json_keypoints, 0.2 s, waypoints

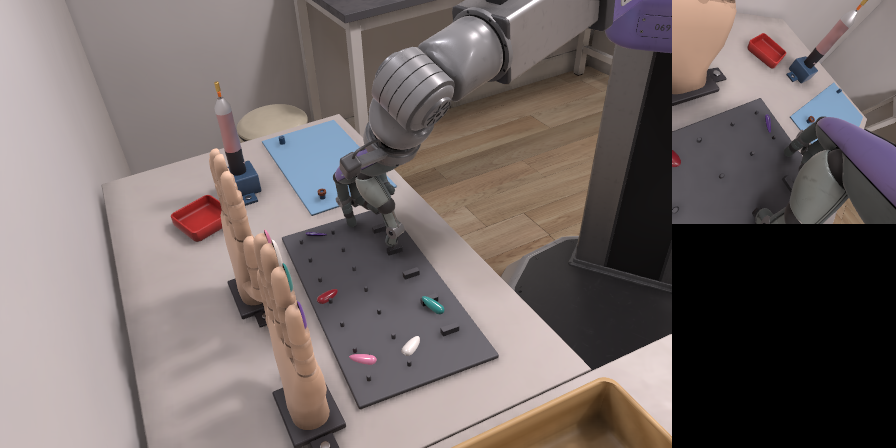R 609 -293 825, 5 16 -99, -34 -93 -17, 43, tips 15 5 121, 15 89 121, 6 37 86, -8 32 78, -18 32 70. Base. Camera 1126 35 1312, -64 -47 -61, -52 85 -11
{"arm": {"points": [602.3, -312.8, 943.4, 619.5, -264.3, 830.5, 598.3, -322.4, 819.8], "thumb": [15.1, 5.1, 120.6], "index": [15.4, 88.9, 121.4], "middle": [6.2, 36.8, 86.5], "ring": [-8.3, 31.8, 77.9], "little": [-18.3, 32.2, 70.2]}, "base": [0.0, 0.0, 0.000]}

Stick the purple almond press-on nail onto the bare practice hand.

{"arm": {"points": [602.2, -313.3, 943.7, 619.5, -264.5, 831.0, 598.2, -322.8, 820.1], "thumb": [15.1, 6.6, 118.6], "index": [15.4, 88.4, 118.9], "ring": [-8.3, 31.6, 77.1], "little": [-18.1, 32.3, 70.6]}, "base": [0.2, 0.1, 0.000]}
